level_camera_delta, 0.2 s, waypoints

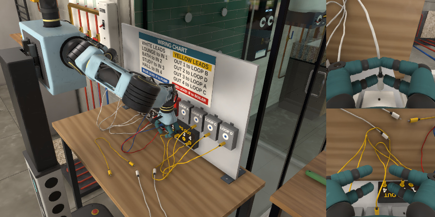R 25 680 976, 3 100 3, -62 0 78, 25, tips 19 -20 109, 19 21 109, -19 20 109, -19 -20 109. L -303 701 1508, 1 100 2, -65 0 76, 0, tips 19 5 107, 19 -5 106, -19 -11 107, -19 11 107. Base. Camera 884, 0 49 87, 100 -1 0

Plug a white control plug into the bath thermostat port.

R500500500500500500501t500500500i500501500m500500500r500500500 L515504512500503500500t500490491i500516486m500518485r500482484 B500500500
